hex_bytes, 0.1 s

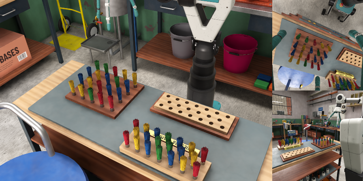R -119 515 1108, 4 99 -11, 78 -10 -62, 175, tips 0 -96 200, 83 48 200, -83 48 200. Base. Camera 1659, -4 63 77, 100 6 0

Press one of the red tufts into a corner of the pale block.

80478C80A7CA7EC844000800800800800800800800800800800800800
